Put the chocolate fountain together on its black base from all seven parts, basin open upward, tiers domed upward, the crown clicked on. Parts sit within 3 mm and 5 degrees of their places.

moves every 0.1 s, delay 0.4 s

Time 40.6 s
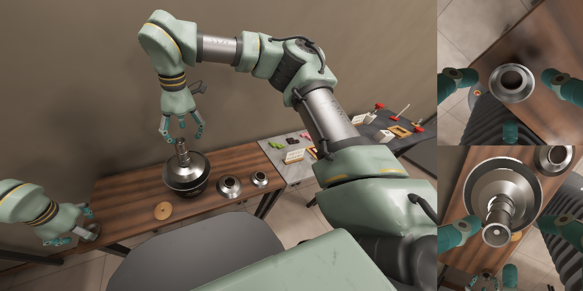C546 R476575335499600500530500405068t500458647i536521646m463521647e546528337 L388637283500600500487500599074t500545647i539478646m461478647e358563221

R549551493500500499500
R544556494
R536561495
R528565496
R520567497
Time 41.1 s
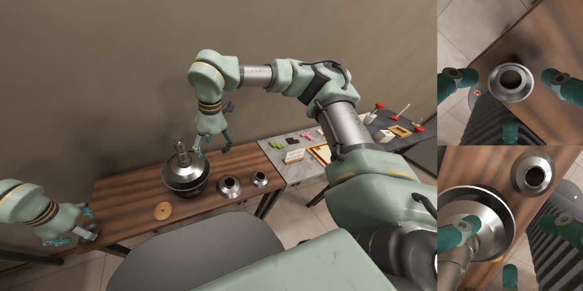C546 R497592333499600500530501404068t500458647i536521646m463521647e567540338 L388637283500600500487500599074t500545647i539478646m461478647e357563221

R513565497
R508556498
R504543498
R503526499
hold
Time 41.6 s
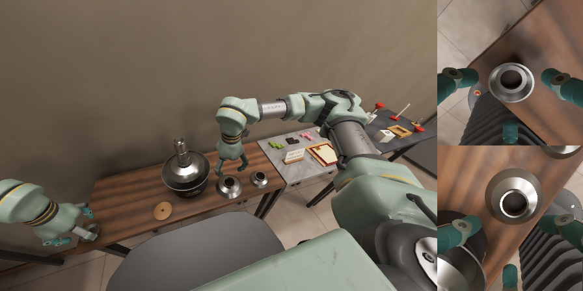C546 R511617331500600500530500404068t500458647i536521646m463521647e581556335 L388637283500600500487500599074t500545647i539478646m461478647e357563221

R501503499
R501500499
hold
hold
R500507500t500505500i496498500m504498500
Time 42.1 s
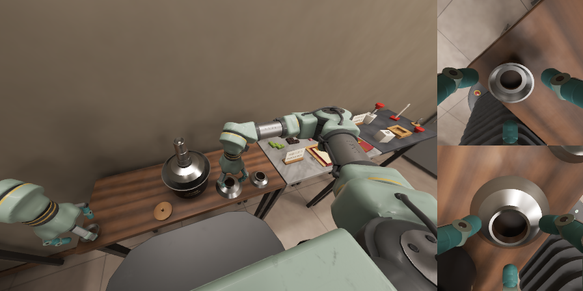C546 R513634331500600500530500405068t500458647i536521646m463521647e583567333 L388637283500600500487500599074t500545647i539478646m461478647e357563221

R500515500
R500520500t500505500i496498500m504498500
R501519500t500505500i496498500m504497500
R501513499t500505500i496498500m504497500
Rt500505500i496498500m504497500
Rt500505500i496498500m504498500
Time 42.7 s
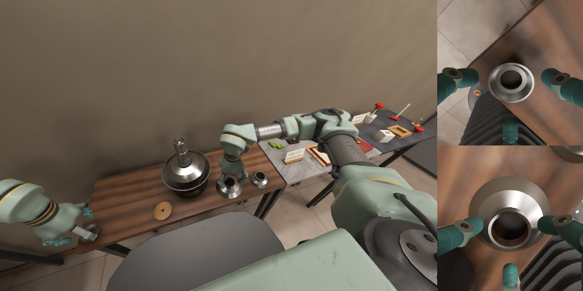C546 R513637331500600500530500404063t500461647i534520646m466520647e582568333 L388637283500600500487500599074t500545647i539478646m461478647e357563221

Rt500505500i496498500m504498500
Rt500501500i499499500m502499500
Rt500507498i490494497m510494497
Rt500514494i482489492m519489492
Rt500519492i476486489m524486489
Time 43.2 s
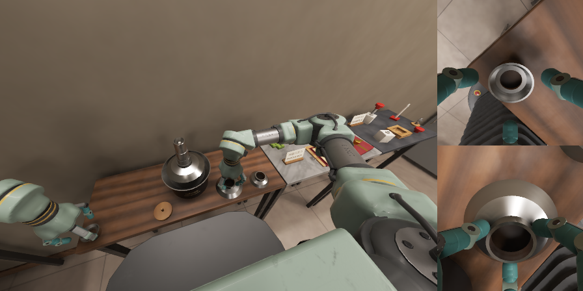C546 R513642331500600500530500404051t500468647i529517647m471517647e582571333 L388637283500600500487500599074t500545647i539478646m461478647e357563221

hold
Ri478487490
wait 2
R501488499
R501475499
R501456500
R501442500
R500433500
R498429499
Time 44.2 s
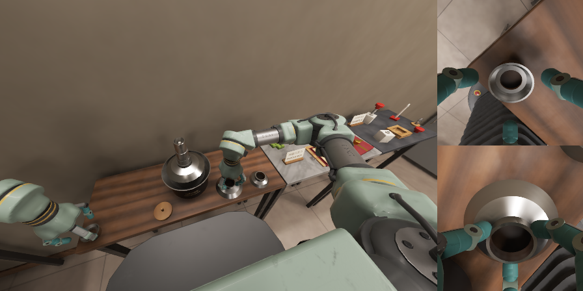C546 R513642331500600500530500404046t500470646i528517646m473516646e582571333 L388637283500600500487500599074t500545647i539478646m461478647e357563221

R496428499
R493428499
R490429500
R486430501
R479431502
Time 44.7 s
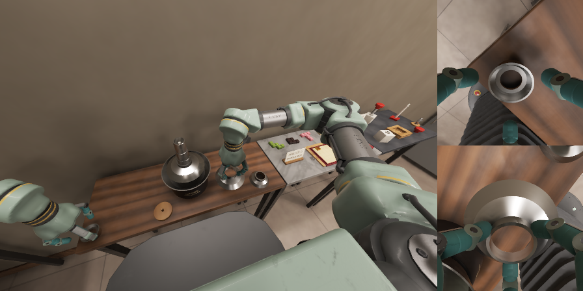C546 R512619331500600500530500404046t500470646i528517646m473516646e583558335 L388637283500600500487500599074t500545647i539478646m461478647e357563221

R473434502
R463440503
R455448504
R446458505
R440469506
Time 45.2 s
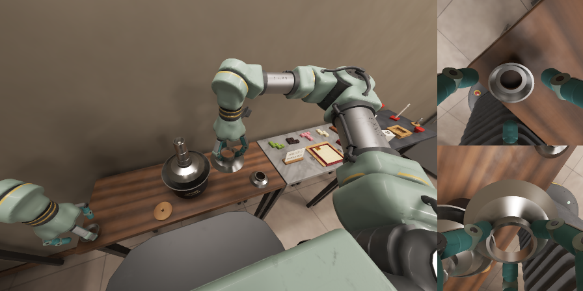C546 R507591332500600500530500404046t500470646i528517646m473516646e577539336 L388637283500600500487500599074t500545647i539478646m461478647e357563221

R436481506
R437492506
R449506505
R465519503
R482527501
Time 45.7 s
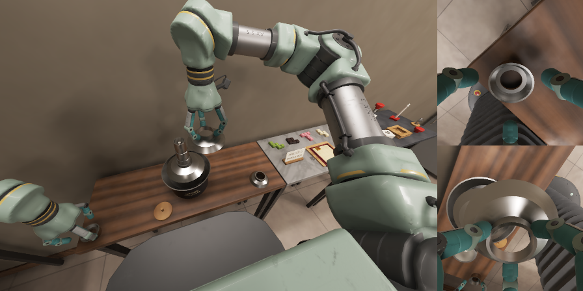C546 R488570334500600500530500404046t500470646i528517646m473516646e557524336 L388637283500600500487500599074t500545647i539478646m461478647e357563221

R494528500e491524506
R500520500e496519505
hold
hold
hold
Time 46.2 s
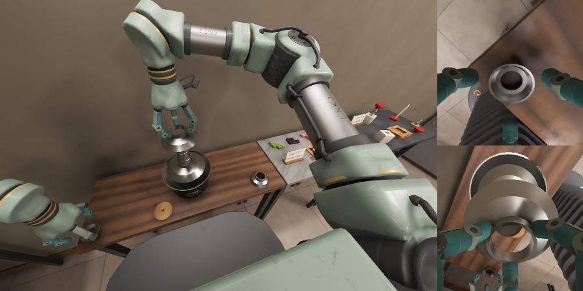C546 R469573336501600500530500405046t500470646i528517646m473516646e539525335 L388637283500600500487500599074t500545647i539478646m461478647e358563221

hold
hold
R502500499
R502502499
R502508499
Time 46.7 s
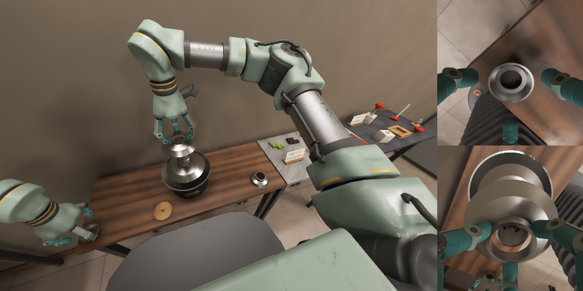C546 R468579336500600500530500405046t500470646i528517646m473516646e538530336 L388637283500600500487500599074t500545647i539478646m461478647e357563221

R501515499
R501523499
R501528499
R502529499
R502527500
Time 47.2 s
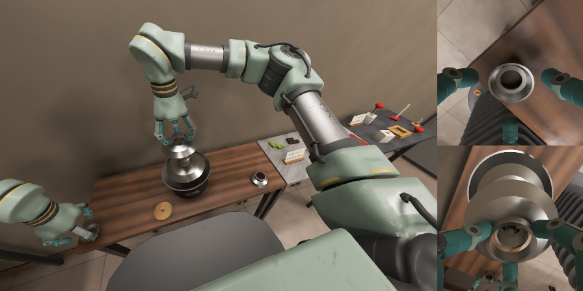C546 R468580336500600500530500404046t500470646i528517646m473516646e538530336 L388637283500600500487500599074t500545647i539478646m461478647e357563221

R502524499
R502523499
R501522499
R501520499
R501513499
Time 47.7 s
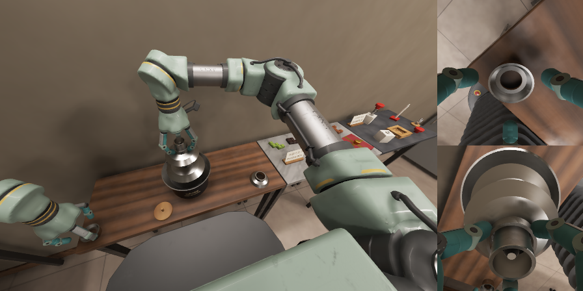C546 R468592336500600500530500404046t500470646i528517646m473516646e538538338 L388637283500600500487500599074t500545647i539478646m461478647e357563221

Rt500517494i478486490m522485489
R502501499
hold
hold
Rt500509497i489493496m512493496
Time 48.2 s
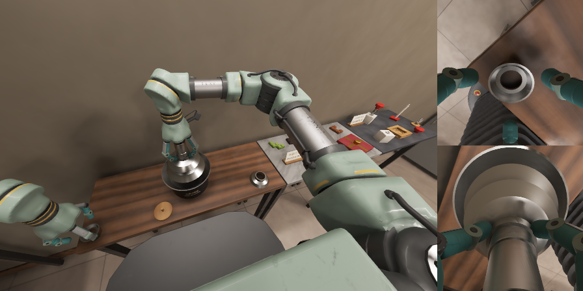C546 R468600336500600500530500404046t500470646i528517646m473516646e538544339 L388637283500600500487500599074t500545647i539478646m461478647e357563221

R501496499t500501500i500500501m501500500
R501488499t500499500i501501500m499501500
R501476499t500498500i502501500m498501500
R501459499t500497499i503502499m497501499
R502446499t500493500i506503500m495503500
R504438499i505502500
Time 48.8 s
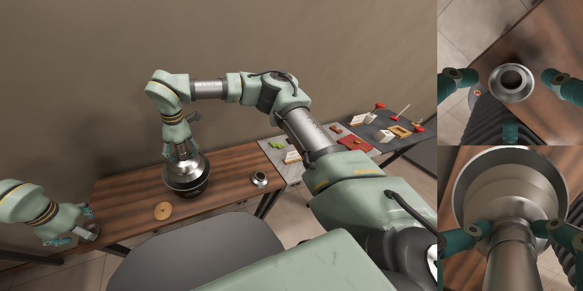C546 R468600336500600500530500404048t500469646i528517646m472516646e538544339 L388637283500600500487500599074t500545647i539478646m461478647e357563221

R509440498
R519456496t500498500
R531476495e525490500
R542503493
R550523493
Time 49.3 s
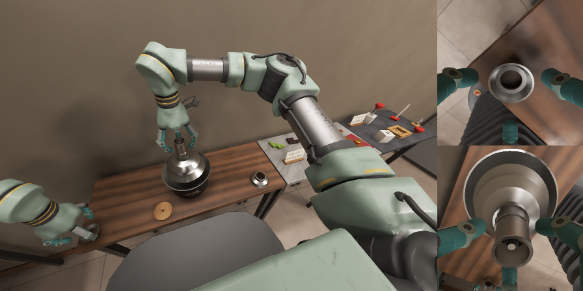C546 R468585336500600500530500405060t500462646i533520646m467519646e538533337 L388637283500600500487500599074t500545647i539478646m461478647e357563221

R554536492
R554541492
R554543492
R554544493
R554544495
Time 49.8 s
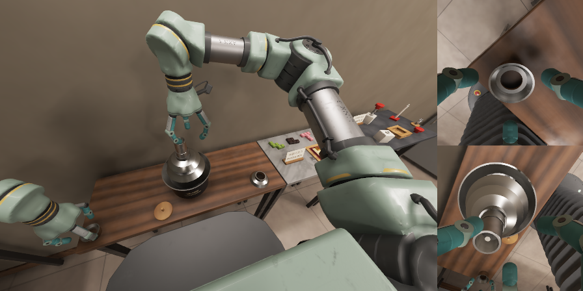C546 R480577335500600500530500404063t500460646i535520646m466519646e550529337 L388637283500600500487500599074t500545647i539478646m461478647e357563221

R554544497
R554544500
R554544503
R554544505
R553544508
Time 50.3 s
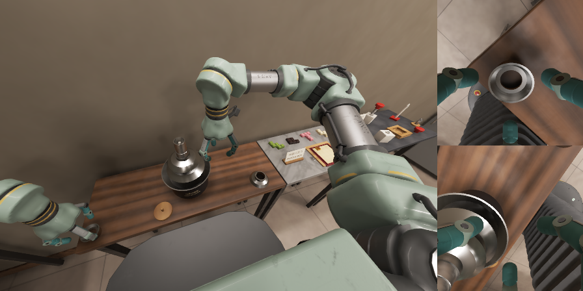C546 R502595332500600500530500404063t500460646i535520646m466519646e572542337 L388637283500600500487500599074t500545647i539478646m461478647e357563221

R553544509
R553544510
R552543510
R550541510
R543535508
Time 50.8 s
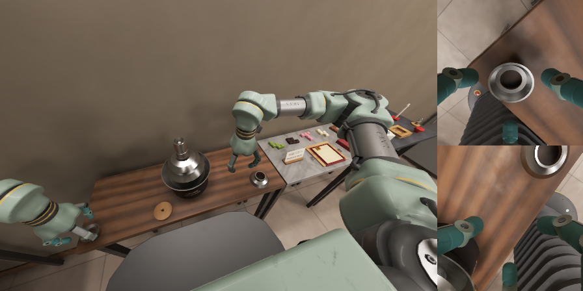C546 R523614334500600500530500404063t500460646i535520646m466519646e594554330 L388637283500600500487500599074t500545647i539478646m461478647e357563221

R533527506
R520516503
hold
hold
hold
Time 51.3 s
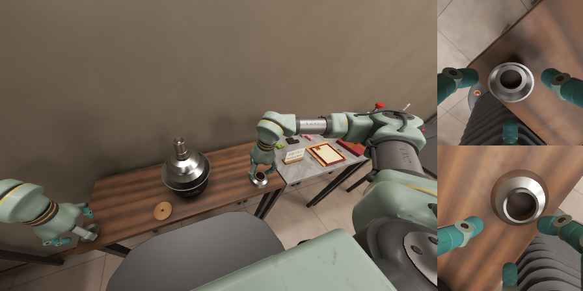C546 R544631338500600500530500404063t500460646i535520646m466519646e610561318 L388637283500600500487500599074t500545647i539478646m461478647e357563221

hold
hold
hold
hold
R499498499
hold
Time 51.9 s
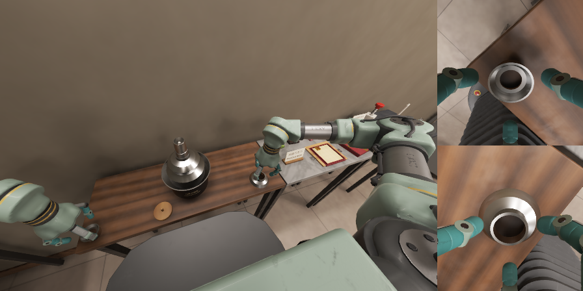C546 R549636339500600500530500404063t500460646i535520646m466519646e613562315 L388637283500600500487500599074t500545647i539478646m461478647e357563221

hold
R500499499
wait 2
R501507499t500505500i496498500m504498500
R501515499
R501520499t500505500i496498500m504498500
R501519499t500505500i496498500m504498500
R501513500t500505500i496498500m504498500
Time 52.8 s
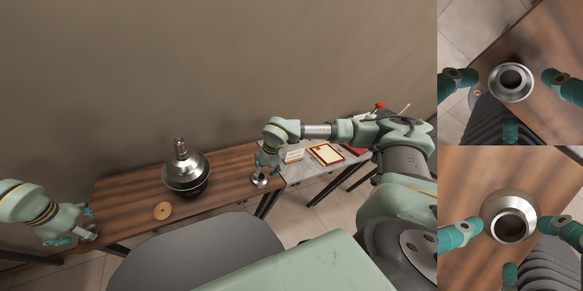C546 R548636339500600500530500404063t500460646i535520646m466519646e613562315 L388637283500600500487500599074t500545647i539478646m461478647e357563221

Rt500505500i496498500m504498500
Rt500505500i496498500m504498500
Rt500505500i496498500m504498500
Rt500499500i499499500m499500500
Rt500506498i492495497m509495497
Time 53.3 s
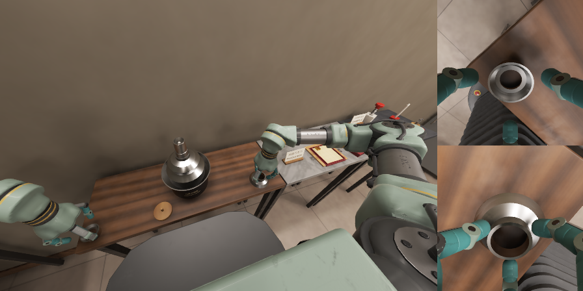C546 R549643339500600500530500405049t500469646i529517646m472516646e612565315 L388637283500600500487500599074t500545647i539478646m461478647e357563221

Rt500513495i483490493m517489493
Rt500520492i477486489m524486488
Ri478487489m523487489
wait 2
R500488499t500518493m522486489
R500476499
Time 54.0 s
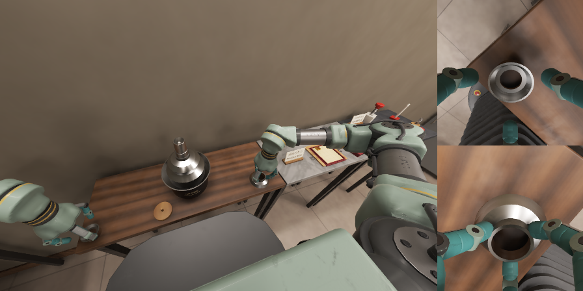C546 R549643339500600500530500404042t500472646i525515646m475515646e612566315 L388637283500600500487500599074t500545647i539478646m461478647e357563221

R498458499
R496444499
R493435499
R490432498
R485432498
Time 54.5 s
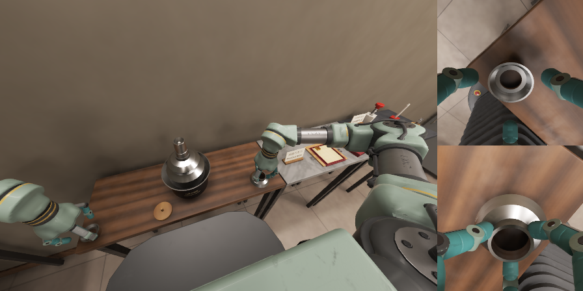C546 R549640339500600500530500404041t500472646i525514646m475515646e613565315 L388637283500600500487500599074t500545647i539478646m461478647e357563221

R480433498
R473435498
R467438498e468466522
R460443497
R454449497
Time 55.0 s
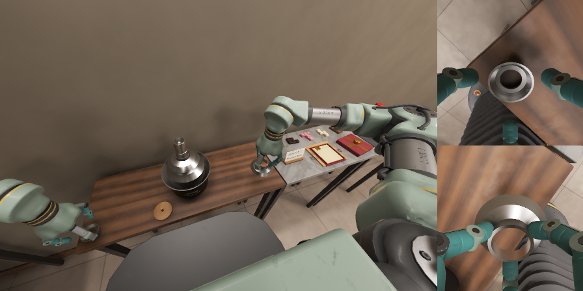C546 R545616339500600500529500404041t500472646i525514646m475515646e612554317 L388637283500600500487500599074t500545647i539478646m461478647e357563221

R447456496
R442463496
R438469496
R436473496i479489490m521485489
R436474496
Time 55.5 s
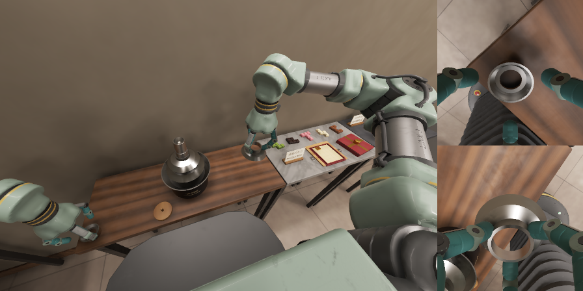C546 R531591339500600500530500405041t500472646i525514646m475515646e600541325 L388637283500600500487500599074t500545647i539478646m461478647e357563221

R436475496
R436476496
R435478496
R435483495
R436489496
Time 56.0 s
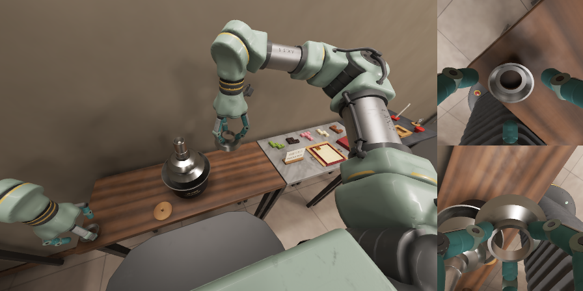C546 R506578338500600500530500404041t500472646i525515646m474514646e575531334 L388637283500600500487500599074t500545647i539478646m461478647e357563221

R446501496
R459513497
R477522498
R490524499
R499518499
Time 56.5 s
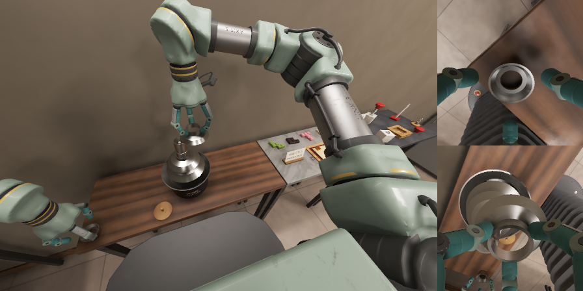C546 R479570337501600500530500405041t500472646i524515646m474514646e548524336 L388637283500600500487500599074t500545647i539478646m461478647e357563221

R501509499
Ri480487490m522487489
hold
hold
hold
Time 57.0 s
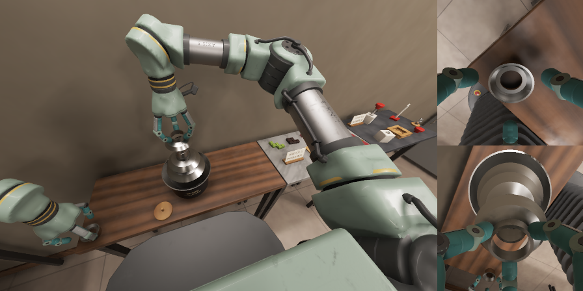C546 R468578336500600500530500404041t500472646i524515646m474514646e538529336 L388637283500600500487500599074t500545647i539478646m461478647e357563221

hold
R503499500
hold
R503499499
hold
hold
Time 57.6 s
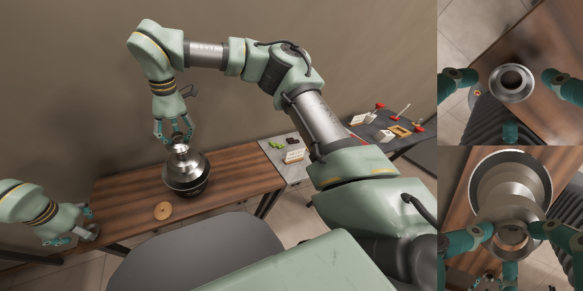C546 R468578336500600500530500405041t500472646i525514646m474515646e538529336 L388637283500600500487500599074t500545647i539478646m461478647e357563221

hold
R502500500 L502510499t500495500i496502500m504502500
R502501500 L502520500
R502505500 L502527500t500495500i496502500m504502500
R502510499 L501525500t500495500i496502500m504502500
R502516499 L501517499t500495500i496502500m504502500
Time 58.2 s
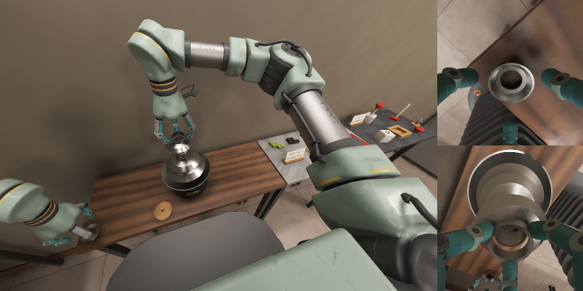C546 R468579336500600500530500405041t500472646i525514646m474515646e538530336 L388637283500600500487500599073t500545647i539478646m461478647e357563221

R502521499 Lt500495500i496502500m504503500
R502525499 L501502499t500495500i496503500m504503500
R502525499 Lt500495500i496503500m504503500
R501518499500500501500 Lt500495500i496503500m505502500
Rt500518492m521485489 Lt500495500i496502500m505502500
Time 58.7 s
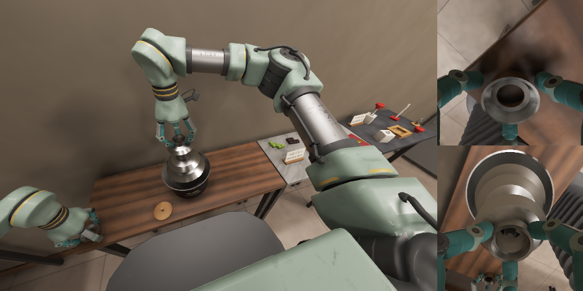C546 R468583336500600500530500404041t500472646i525514646m474515646e538532337 L388646283500600500487500599059t500536647i533481647m467481647e358567223

Lt500495500i496502500m505502500
Lt500495500i496502500m504503500
Lt500499499i499501499m502501499
Lt500492497i490506496m510506496
Lt500485494i482511492m519511491
